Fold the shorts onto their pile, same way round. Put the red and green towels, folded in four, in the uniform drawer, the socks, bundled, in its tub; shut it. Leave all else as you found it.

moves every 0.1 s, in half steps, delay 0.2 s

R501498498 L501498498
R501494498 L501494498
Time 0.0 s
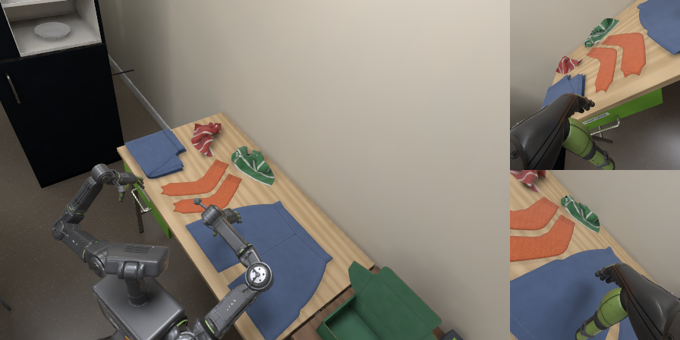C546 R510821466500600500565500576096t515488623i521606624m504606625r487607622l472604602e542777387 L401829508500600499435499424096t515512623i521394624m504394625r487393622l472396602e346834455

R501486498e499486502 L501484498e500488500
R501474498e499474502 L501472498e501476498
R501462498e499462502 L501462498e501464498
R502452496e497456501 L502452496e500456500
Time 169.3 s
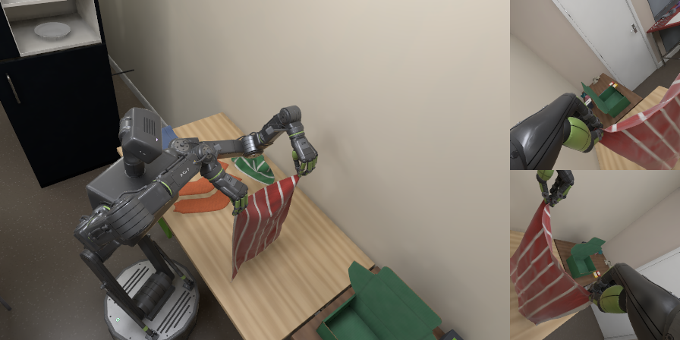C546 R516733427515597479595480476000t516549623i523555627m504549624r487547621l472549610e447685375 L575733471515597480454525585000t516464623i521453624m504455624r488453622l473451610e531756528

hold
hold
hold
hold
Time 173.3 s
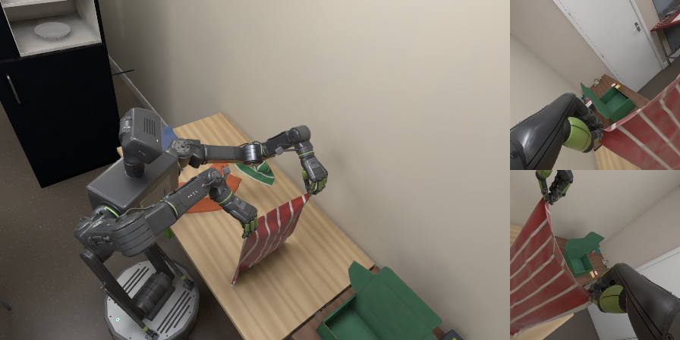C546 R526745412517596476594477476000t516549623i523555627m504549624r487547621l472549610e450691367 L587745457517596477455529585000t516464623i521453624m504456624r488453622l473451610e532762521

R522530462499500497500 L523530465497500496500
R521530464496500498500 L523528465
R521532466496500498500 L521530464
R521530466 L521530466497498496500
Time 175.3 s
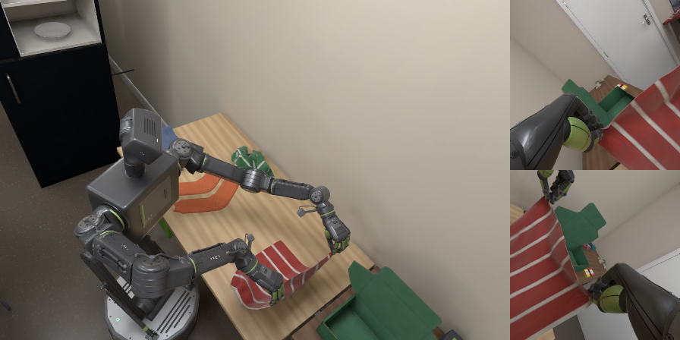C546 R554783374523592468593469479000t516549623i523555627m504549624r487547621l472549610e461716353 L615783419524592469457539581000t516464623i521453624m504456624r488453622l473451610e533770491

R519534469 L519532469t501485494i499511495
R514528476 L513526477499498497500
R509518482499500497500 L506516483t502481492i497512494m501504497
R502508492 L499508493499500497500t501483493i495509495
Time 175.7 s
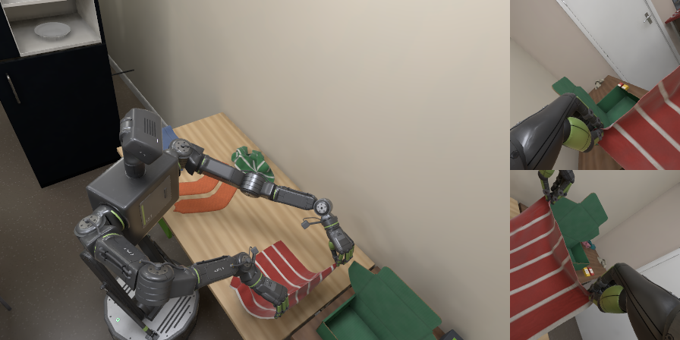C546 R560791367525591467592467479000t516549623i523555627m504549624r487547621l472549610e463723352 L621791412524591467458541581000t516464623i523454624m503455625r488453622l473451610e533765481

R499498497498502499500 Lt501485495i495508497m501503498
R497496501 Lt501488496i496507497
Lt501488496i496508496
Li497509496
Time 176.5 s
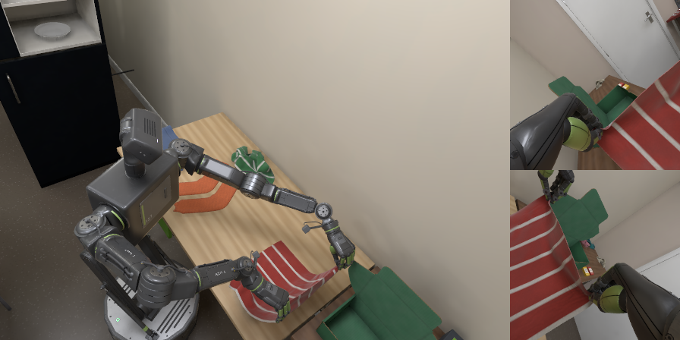C546 R561793365525591466592467479000t516549623i523555627m504549624r487547621l472549610e464726351 L622793410526591466458542580000t515462623i520453625m504455624r488453622l473451610e533762477

hold
hold
hold
hold
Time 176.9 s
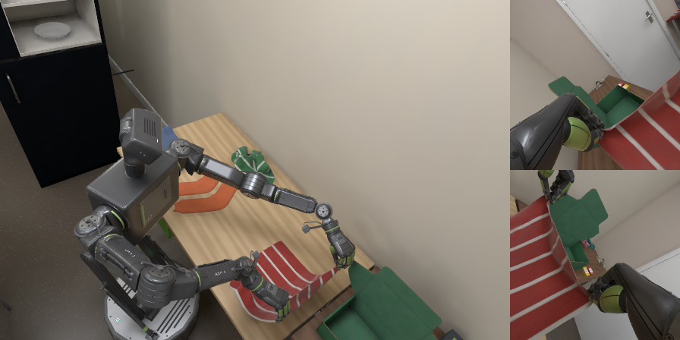C546 R561793365525591466592467479000t516549623i523555627m504549624r487547621l472549610e464726351 L622793410526591466458542581000t516463623i523454624m504455625r488453622l473451610e533762477

hold
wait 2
R496488498 L493486501
R496476498e498488504 L493474501
R498462499e495476506 L493462501
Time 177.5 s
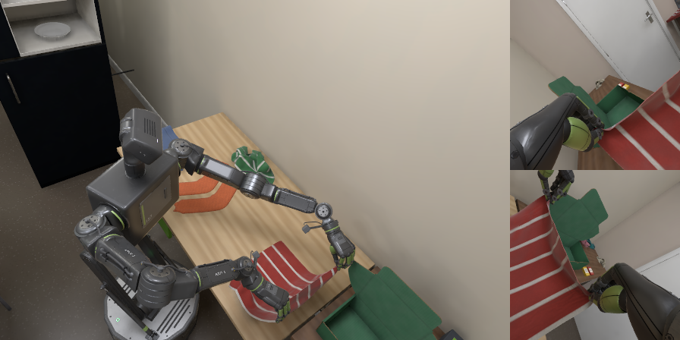C546 R561793365525591466592467479000t516549623i523555627m504549624r487547621l472549610e464726351 L622793410526591466458542581000t516463623i523454624m504455625r488453622l473451610e533762477

R498454499 L493452501
R499450497 L493448501
R497450496 L494448499
R497450496 L494450499499500502500
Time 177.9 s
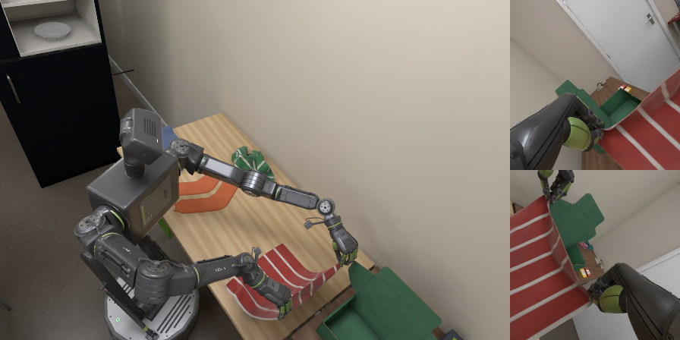C546 R561784365525591466592466479000t516549623i523555627m504549624r487547621l472549610e462721352 L622784410526591466458542580000t516463623i523454624m504455625r488453622l473451610e533758477

R497454496e493478506 L492452498
R499460497e495482506 L492460498
R498472499e496492503 L491470500
R497484501e499498502 L490482502
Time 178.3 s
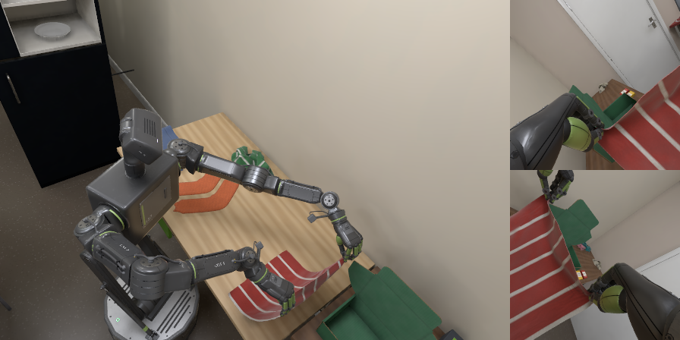C546 R561774364525591466592467479000t516549623i523555627m504549624r487547621l472549610e460716352 L623774410525591466458542580000t516463623i523454624m504455625r488453622l473451610e533749475

Re501500503
hold
hold
hold
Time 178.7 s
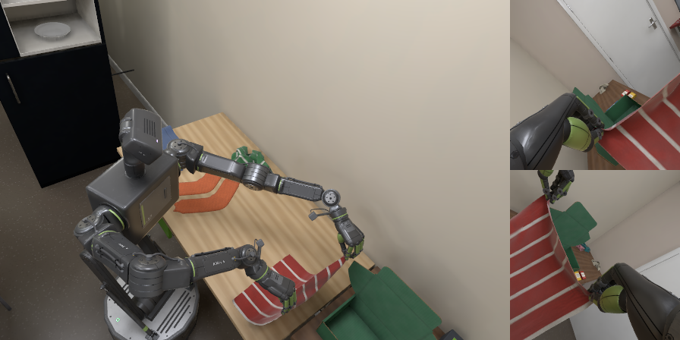C546 R561772364525591466592467479000t516549623i523555627m504549624r487547621l472549610e459714353 L623772410525591466458542580000t516463623i523454624m504455625r488453622l473451610e533745474

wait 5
R497508501 L492508503
R498520499501500498500 L492520503501500498500
R501534498 L489534504
R502542496501502498500 L490542506502502496500
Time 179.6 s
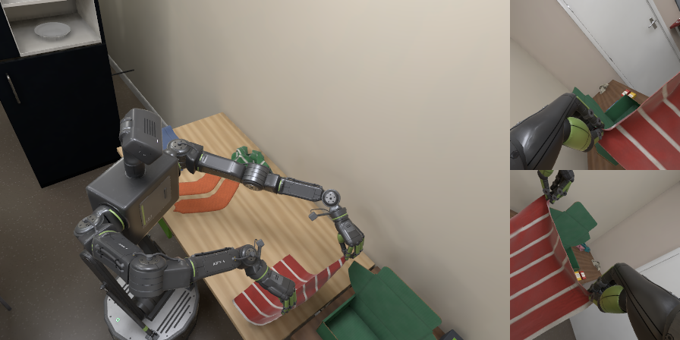C546 R561773364525591466592466479000t516549623i523555627m504549624r487547621l472549610e459715353 L623772410525591466458542580000t516463623i523454624m504455625r488453622l473451610e533745474

R502544496502502496500 L490546506500502496500
R499544497500502496500e515528501 L489544506500502496500
R498546499e516528503 L487546509502504496500
R496544503502502496500e514528502 L486542511500504496500
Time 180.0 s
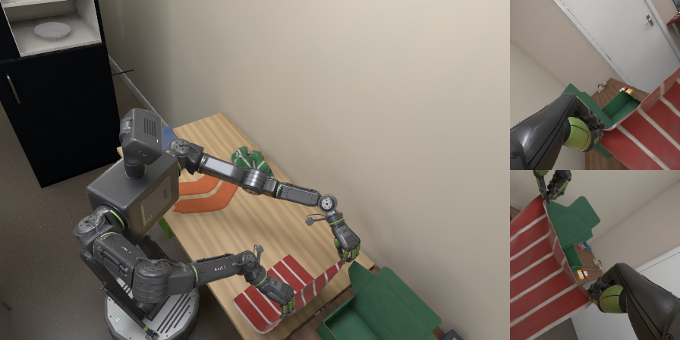C546 R562781364527590467591465478000t516548623i523555627m504549624r487547621l472549610e461720352 L622782410527590466459542581000t516463623i523454624m504455625r488453622l473451610e533757477

R494542504502502496500 L482540514
R489538508499500497500 L480538519499498497500
R482532516497498496500 L475530526
R476526524 L468526531496498498500
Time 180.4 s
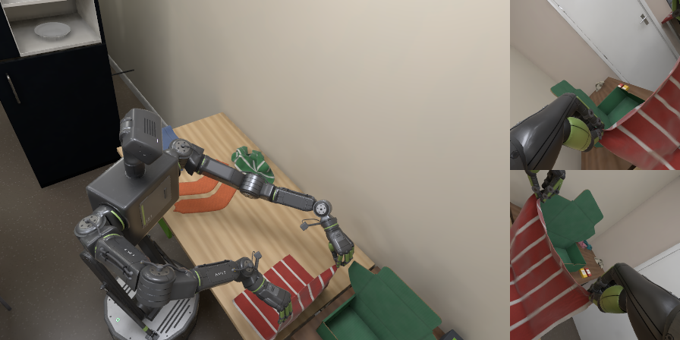C546 R562792364528590467590463477000t516548623i523555627m504549624r487547621l472549610e464726352 L620792412528590466462543582000t516463623i523454624m504455625r488453622l473451610e532768481

R474522527498498499500 L467520533496498498500e485550550
R473522529498496499500 L469520534498498499500t501486495i496509496
R471522528 L468520531498498499500t501482493i496511495m501505497
R472524527499498497500e508510506 L469524529t501488495i497509496m501504498
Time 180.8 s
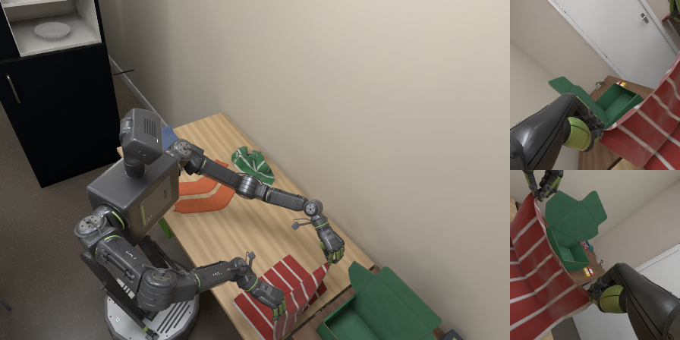C546 R558798369530589466590462479000t516548623i523555627m504549624r487547621l472549610e464729351 L615798419531589465461545581000t516463623i523454624m504455625r488453622l473451610e529782492

R474526527497498496500e510514507 L470526530499500497500
R474526527e512518508 L470526530
R474526527498500499500 L471524528498498499500
R472524527 L471524528498498499500
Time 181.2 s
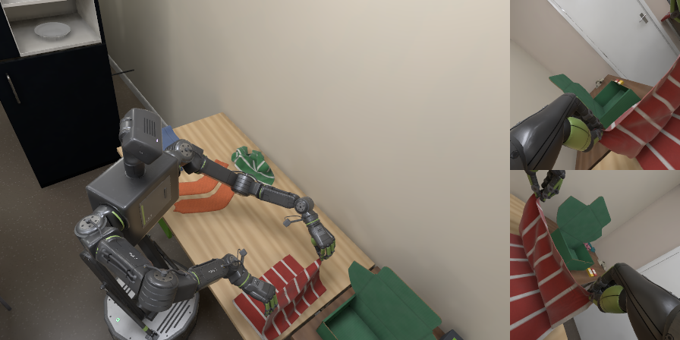C546 R553804375532588465590460482000t516548623i523555627m504549624r487547621l472549610e465732351 L609804426532588465461546580000t515463623i520454624m505455624r488453622l473451610e524790502

R471528528498500499500 L469528528498500499500
R472528527e509532504 L471528528496500498500
R472530527499500497500e505546498 L472530527
R475530526497500496500e506546501 L473530525499500497500
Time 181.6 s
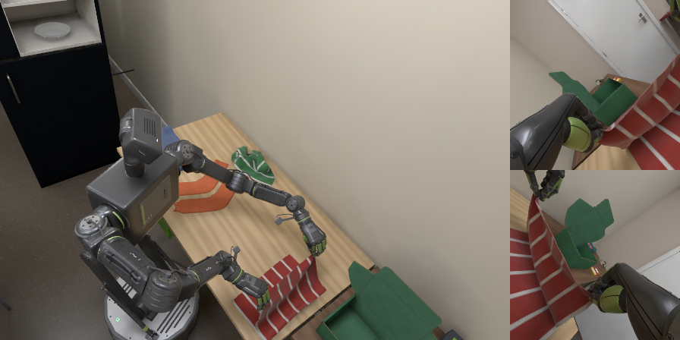C546 R547810381533587464590459482000t516548623i523555627m504549624r487547621l472549610e468736353 L603810432533587464461547579000t515463623i520454624m505455624r488453622l473451610e519797511

R476532524e504548500 L476530524499500497500
R476536524497500496500e502554501 L476534524498500499500
R476536522497500496500e501558503 L476534522497500496500
R476538524496500498500e498562504 L476538522497500496500
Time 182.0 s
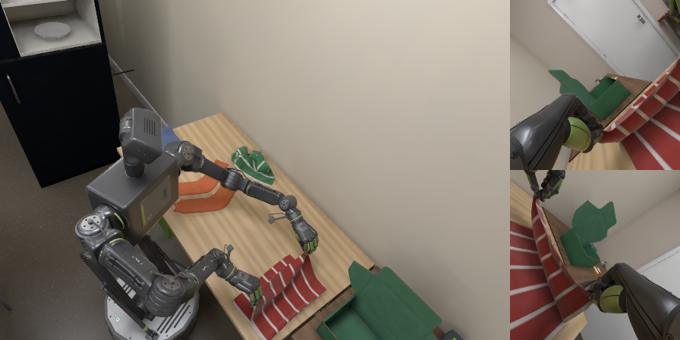C546 R542817387534586463589458483000t516548623i523555627m504549624r487547621l472549610e469746353 L597817438535586463461549578000t515463623i520454624m505455624r488453622l473451610e512801518

R477536520497500496500e493562501 L479536521
R478540518497500496500e493564506 L480538519498500499500
R481542517497500496500e491564509 L482540516497500496500
R483540517497500496500e489562510 L482540514497500496500
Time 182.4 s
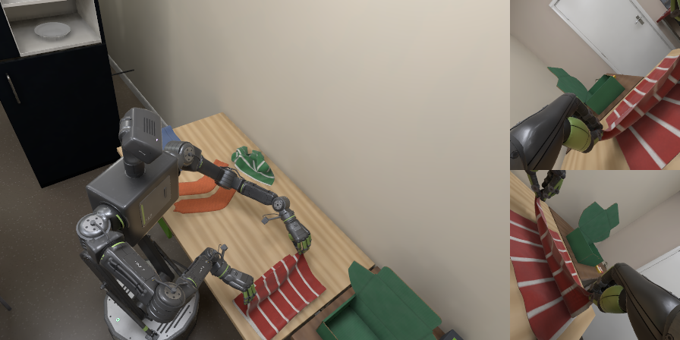C546 R537826392536585461588455484000t516548623i523555627m504549624r487547621l472549610e468759353 L593826443536585461462552577000t515463623i520454624m505455624r488453622l473451610e506805523

R484542515497500496500e486562511 L482542514497500496500
R485544513497500496500e485560513 L485542513497500496500
R488534507497500496500e489542510 L489534508
R491524505 L491524505498500499500
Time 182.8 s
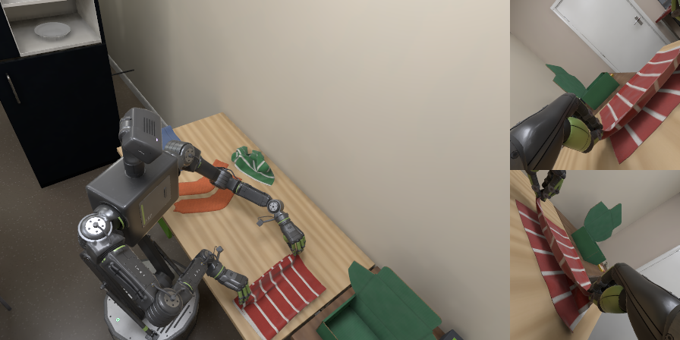C546 R534835395538583459587453485000t516548623i523555627m504549624r487547621l472549610e466773355 L589835447538583459463554576000t515463623i520454624m505455624r488453622l473451610e500809525

R495512502 L495512502
hold
hold
hold
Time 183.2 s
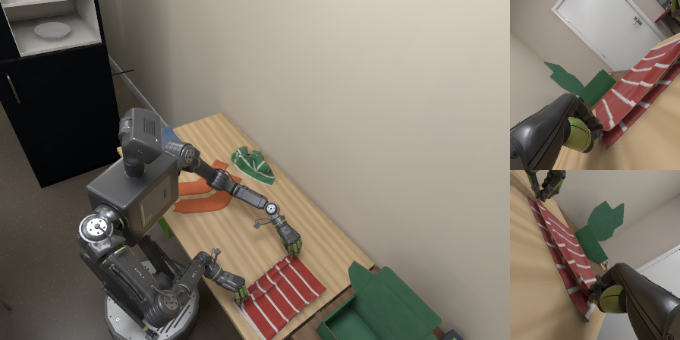C546 R532841397539582458587452486000t516548623i523555627m504549624r487547621l472549610e464779357 L588842448539582458464556575000t515463623i520454624m505455624r488453622l473451610e497811524

hold
hold
hold
R499498497
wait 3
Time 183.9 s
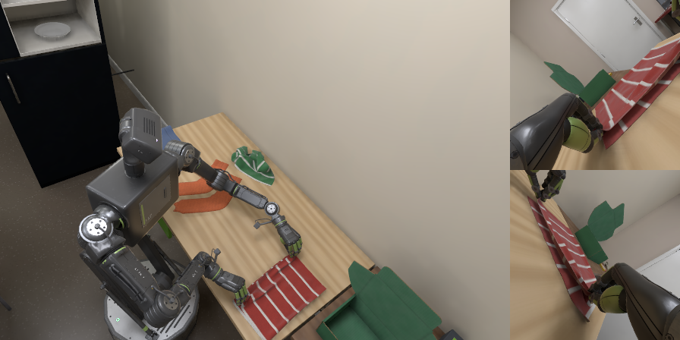C546 R533841397539582458587452486000t516548623i523555627m504549624r487547621l472549610e464779357 L588841448539582458464556575000t515463623i520454624m505455624r488453622l473451610e498811524

R495498497 L493498497
R492500494 L487498494
R491500491 L485500495
R492500494 L486500496
hold
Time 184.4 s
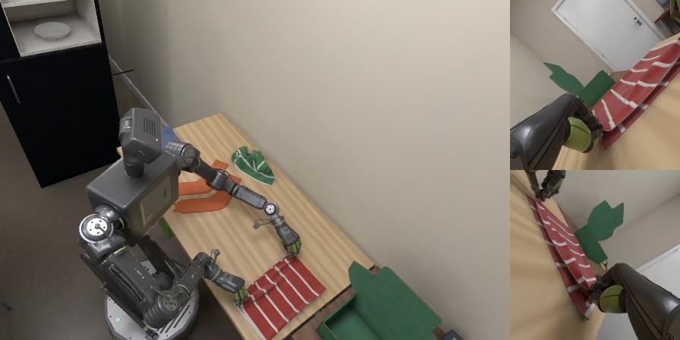C546 R532841396539582458587452486000t516548623i523555627m504549624r487547621l472549610e464779356 L587842447539582458464556575000t515463623i520454624m505455624r488453622l473451610e497812524

R496498498
hold
hold
Rt504532481m501492496 Lt502487496
Rt503520488i497483492m500499498r499506501l499505500 Lt501493498i501501499m499496500r499494500l498495500
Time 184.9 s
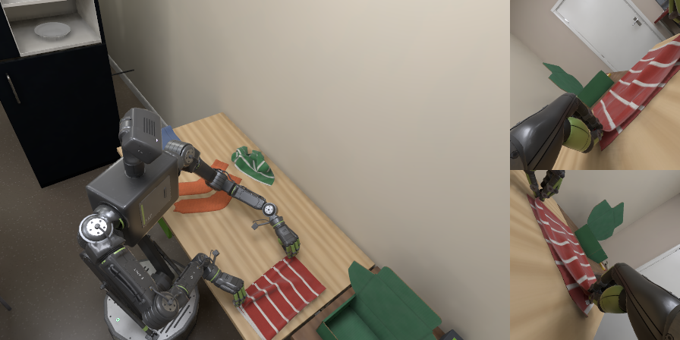C546 R531841395539582458587452486000t516548623i523555627m504549624r487547621l472549610e463779356 L586842447539582458464556575000t515463623i520454624m505455624r488453622l473451610e496812525

Rt500495499i498502499m500511501r499514501l498513501 Lt500504501i501487502m499488501r499487501l497484501
Rt499478501i498508498m500519501r500524502l499520501 Lt500512501i501479502m499478501r499478500l499477501
Rt499474502i498516499r500517500l501519500 Lt501513501i500478500m500481500r500483500l501483500
Rt500474502i498515498m500517501r501511499l502510499 Li500484500m500486500r501489499l502492499
Rt500490500m500507500l502505499 Li500493499l501497499
